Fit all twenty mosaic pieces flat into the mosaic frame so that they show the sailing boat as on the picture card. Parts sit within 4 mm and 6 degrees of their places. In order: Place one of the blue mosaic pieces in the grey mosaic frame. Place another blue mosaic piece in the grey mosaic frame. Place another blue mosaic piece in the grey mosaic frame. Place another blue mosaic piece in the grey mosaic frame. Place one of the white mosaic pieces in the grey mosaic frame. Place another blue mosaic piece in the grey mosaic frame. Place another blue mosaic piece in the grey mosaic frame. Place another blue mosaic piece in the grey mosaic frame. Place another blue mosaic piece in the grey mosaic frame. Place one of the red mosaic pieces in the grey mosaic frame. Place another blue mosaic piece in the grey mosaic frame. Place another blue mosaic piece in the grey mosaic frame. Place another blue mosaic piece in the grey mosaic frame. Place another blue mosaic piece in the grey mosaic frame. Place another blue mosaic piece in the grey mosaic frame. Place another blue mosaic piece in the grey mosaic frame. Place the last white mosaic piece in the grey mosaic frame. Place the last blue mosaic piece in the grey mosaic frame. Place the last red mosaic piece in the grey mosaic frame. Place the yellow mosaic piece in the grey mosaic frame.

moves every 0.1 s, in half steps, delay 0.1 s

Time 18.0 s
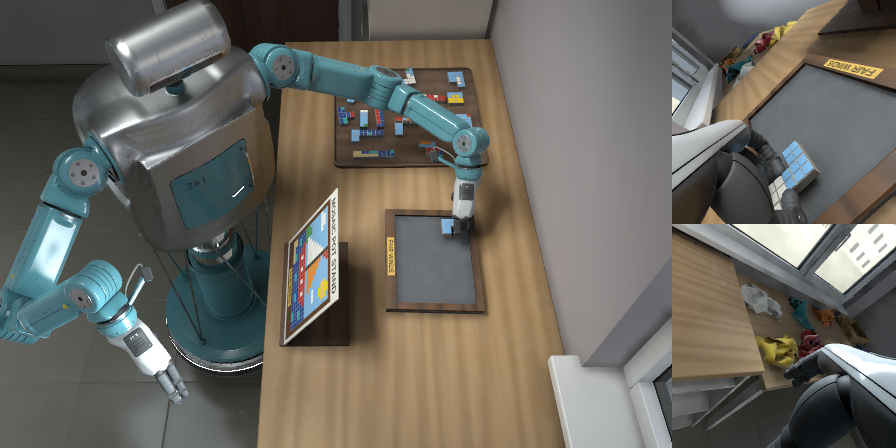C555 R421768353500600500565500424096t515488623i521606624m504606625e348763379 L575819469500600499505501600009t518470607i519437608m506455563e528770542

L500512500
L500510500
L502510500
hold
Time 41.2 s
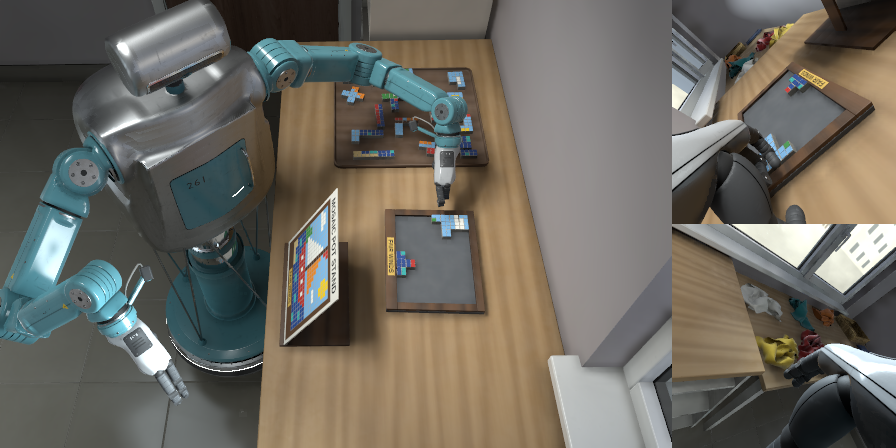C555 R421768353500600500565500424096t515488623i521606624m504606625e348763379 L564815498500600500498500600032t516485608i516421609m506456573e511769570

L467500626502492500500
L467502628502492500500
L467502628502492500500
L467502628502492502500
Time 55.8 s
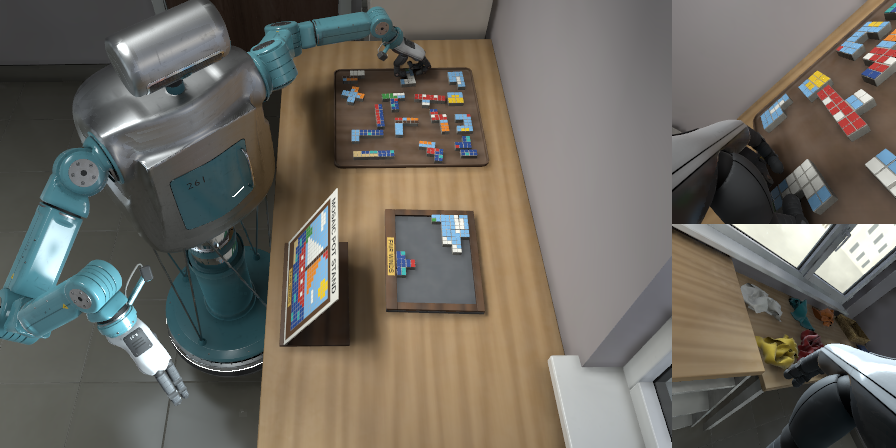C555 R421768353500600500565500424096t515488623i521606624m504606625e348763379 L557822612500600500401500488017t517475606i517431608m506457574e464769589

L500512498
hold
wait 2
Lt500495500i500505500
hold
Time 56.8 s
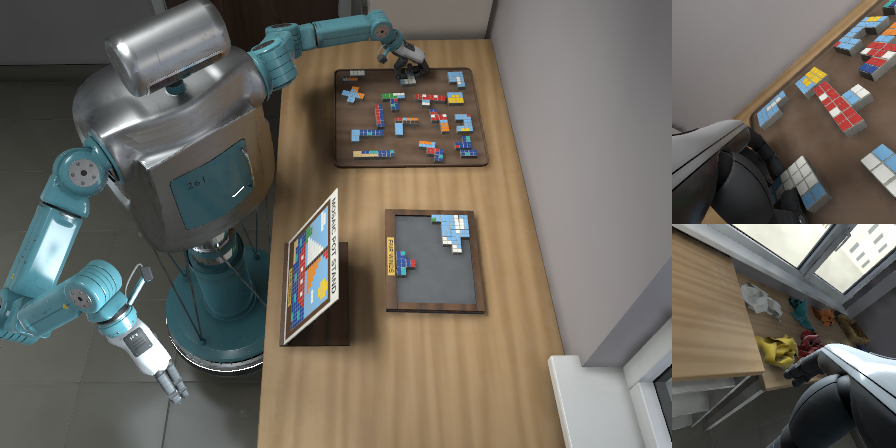C555 R421768353500600500565500424096t515488623i521606624m504606625e348763379 L557823612500600500401500488009t517471606i518436608m507457574e464770589

Lt500496498i500505497m500500497
Lt501491497i501507496
Lm500500497
L500498500t501490497i502510496m500500497
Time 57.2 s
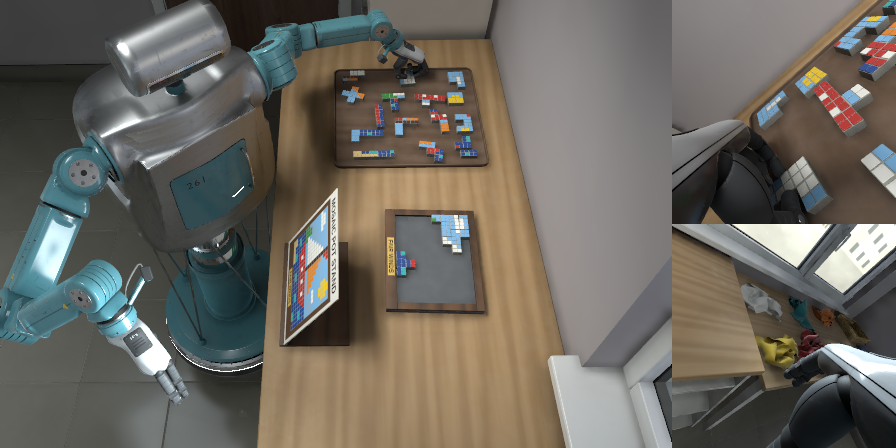C555 R421768353500600500565500424096t515488623i521606624m504606625e348763379 L557823612500600500401500488009t518471606i518437608m507457572e464770589

L500484500t501490496m500500497
L500460500m500500497
L500450492m500500497e496496501
L501456476500502500500e497508495
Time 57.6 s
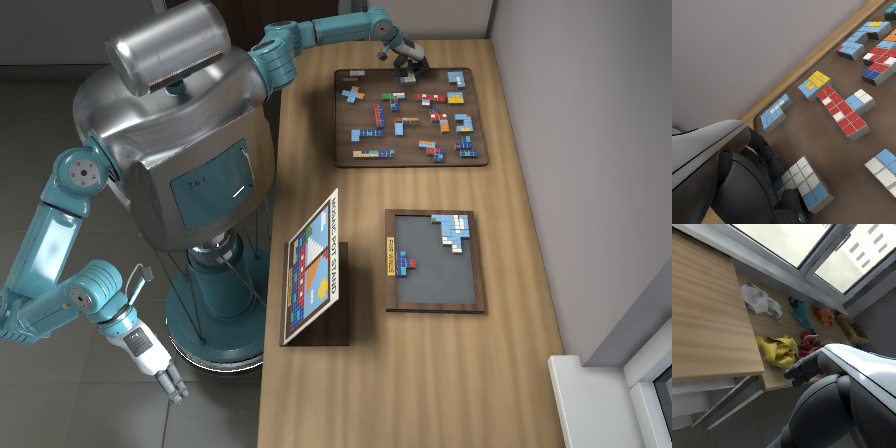C555 R421768353500600500565500424096t515488623i521606624m504606625e348763379 L557818612500600500401500488008t518470607i518437608m507457568e464768590

L503470449m500500497
L503480416500504500500
L504488392
L505494380500504500500m500499498
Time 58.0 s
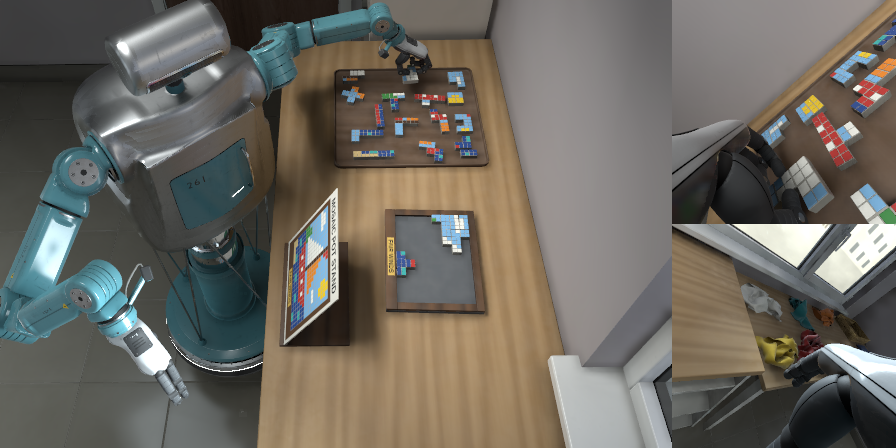C555 R421768353500600500565500424096t515488623i521606624m504606625e348763379 L557812598500600500400500491008t518470607i518437608m507457565e462770588

L506498376500504502500
L506500376498506502500
L506500374498506500500
L504500374
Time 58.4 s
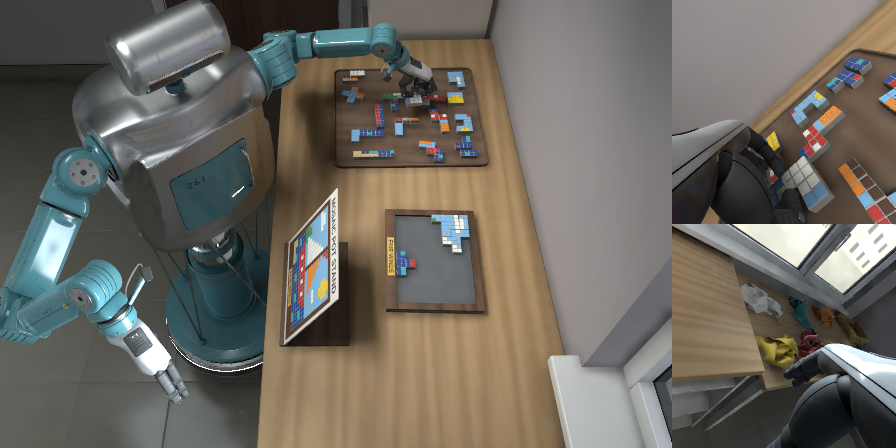C555 R421768353500600500565500424096t515488623i521606624m504606625e348763379 L558812573500600500400500494009t518470607i518437608m507456563e465775586

L504500374500504500500
L506500376500506502500
L506500376
L506500376498504500500
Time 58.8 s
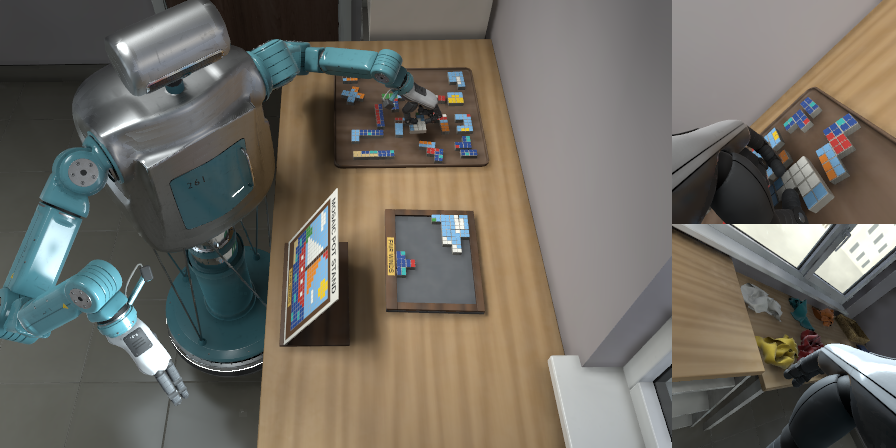C555 R421768353500600500565500424096t515488623i521606624m504606625e348763379 L559812546500600501400500497009t518470607i518437608m507456563e476780581

L506498374498506500500
L504498374500506500500
L504500376500504500500
L506500376498504500500e594496449
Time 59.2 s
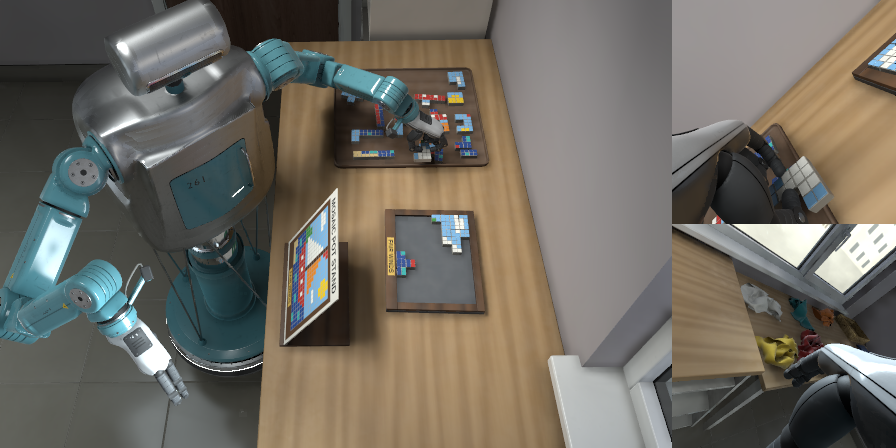C555 R421768353500600500565500424096t515488623i521606624m504606625e348763379 L560812519500600501400500500009t518470607i518437608m507456563e493783572

L506500376498506502500e594492439
L504500376
L504502376500504500500
L504506374500506500500
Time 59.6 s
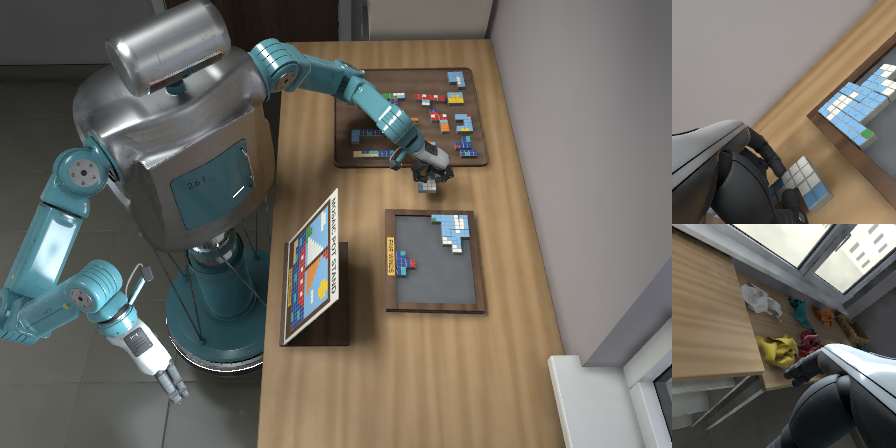C555 R421768353500600500565500424096t515488623i521606624m504606625e348763379 L561812493500600500400500502009t518470607i518437608m507456563e510784556

L505512380498506500500
L504516392
L503518416498504500500
L501514443
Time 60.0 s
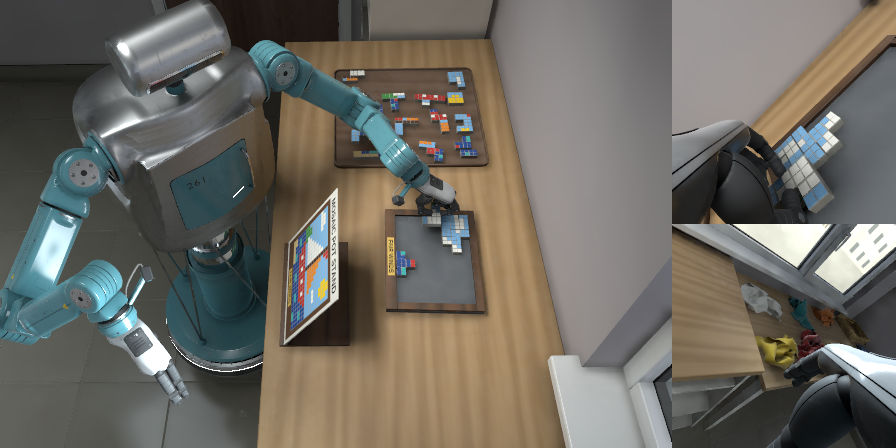C555 R421768353500600500565500424096t515488623i521606624m504606625e348763379 L563815470500600501400500505009t518470607i518437608m507456563e515788535

L501510469
L501504488498502500500
hold
hold
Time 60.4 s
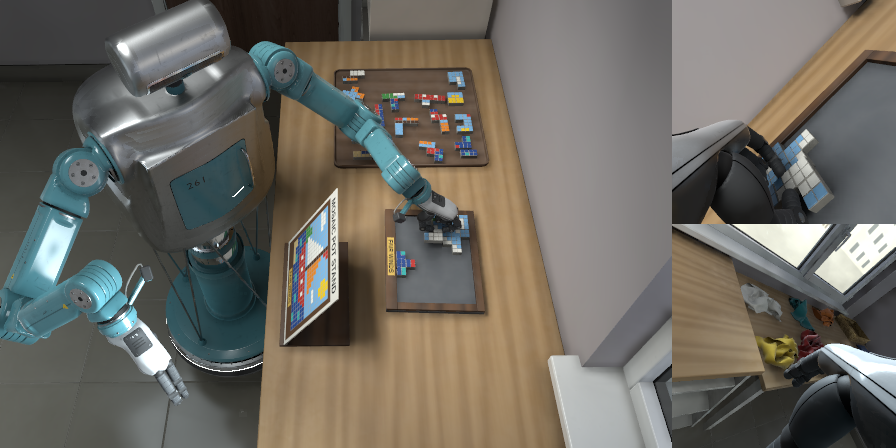C555 R421768353500600500565500424096t515488623i521606624m504606625e348763379 L563816464500600500400500507009t518470607i518437608m507456563e515789532

L500502502498498502500
L500506502497496503500
L500508502497496503500
L500508500
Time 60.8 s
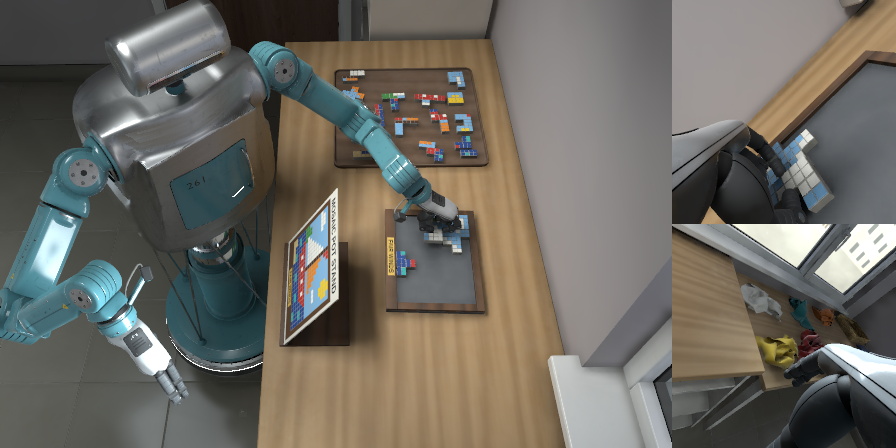C555 R421768353500600500565500424096t515488623i521606624m504606625e348763379 L563817464499600499400499505009t518470607i518437608m507456563e514790532

L498508500
L500508500
L502508502
L501506504
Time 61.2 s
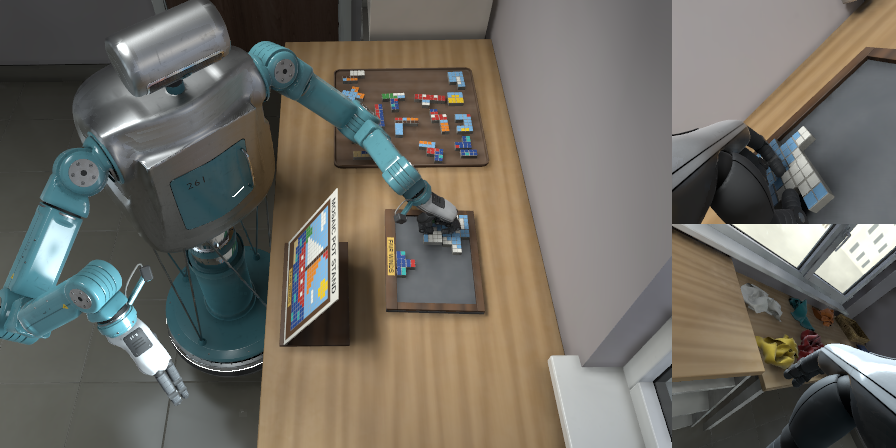C555 R421768353500600500565500424096t515488623i521606624m504606625e348763379 L563819464498600498400498505009t518470607i518437608m507456563e514790532

L501504504
hold
hold
hold
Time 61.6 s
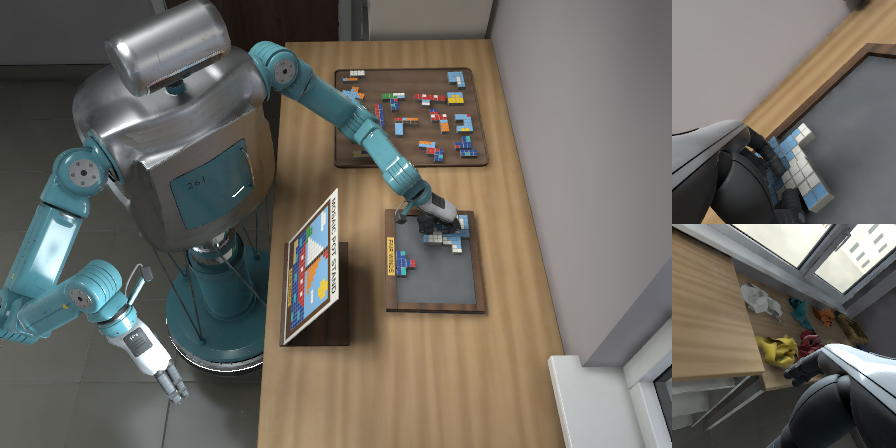C555 R421768353500600500565500424096t515488623i521606624m504606625e348763379 L563820464498600498400499505009t518470607i518437608m507456563e514790533

Lt500495498i501505498
L500500500t499500500i500501500
Lt500501500i500499500
L500502500t500502500i500498500
Lt500503501i500497500
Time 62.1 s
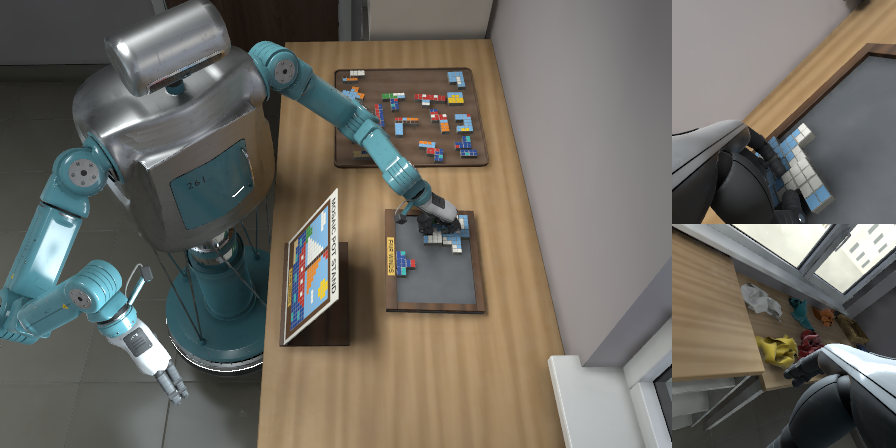C555 R421768353500600500565500424096t515488623i521606624m504606625e348763379 L563820464499600498400499505010t518471607i518437608m507456563e514790533

Lt499505500i499493500m500501504
Li498493500m500501507
Lt499502499i498494499m500501507
Lm500500506
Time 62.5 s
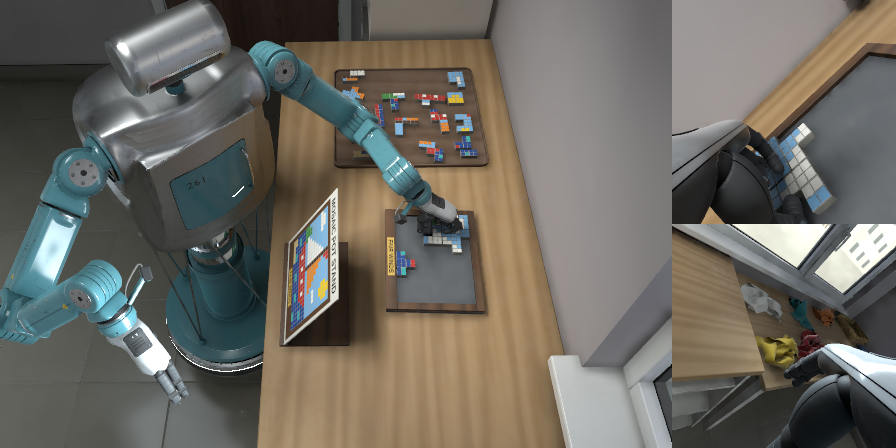C555 R421768353500600500565500424096t515488623i521606624m504606625e348763379 L563820464499600498400499505017t517476607i517430608m507457569e514790533

Li499498500m500500504
L500498500m500500503
L500496500i500500501
L500490500i500501500
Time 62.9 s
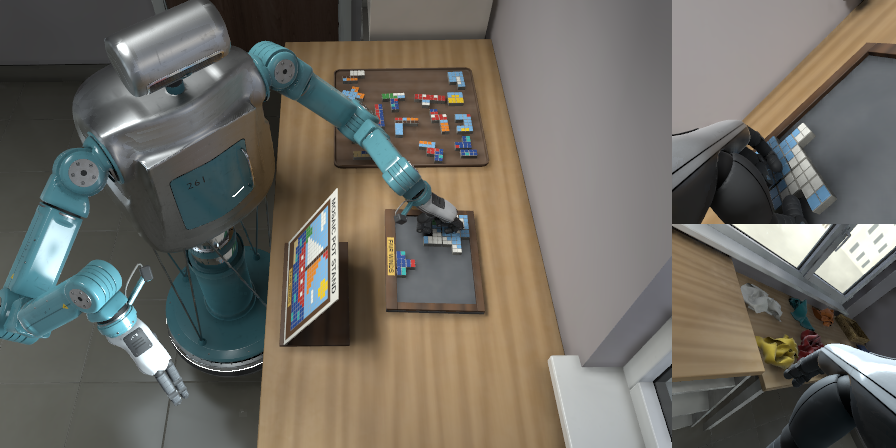C555 R421768353500600500565500424096t515488623i521606624m504606625e348763379 L563820464498600498400499505018t517476606i517428608m507457574e514790533

L500480500i500502500
L495476505500496500500
L480482514500486498500
L459490536502474498500i500501500
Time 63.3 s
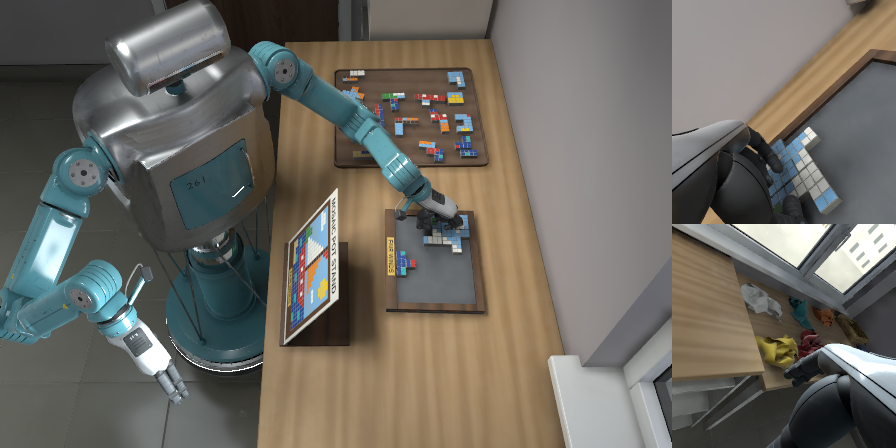C555 R421768353500600500565500424096t515488623i521606624m504606625e348763379 L561816466499600498400499500017t517476606i517430608m507457574e514790533

L433494559502462498500
L432496563502462500500
L453498543500474500500e486504524
L474496517498486500500e549446538
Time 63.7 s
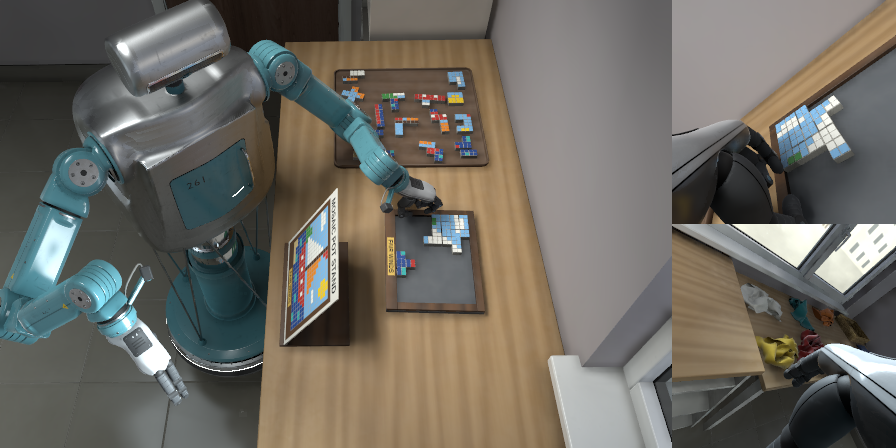C555 R421768353500600500565500424096t515488623i521606624m504606625e348763379 L549814477500600498403500477017t517475606i517431608m507457574e509793538

L481500522502488500500e590396555
L481504537503486503500e567410546
L479502536503486503500e537442529
L477500528502486502500e529450517
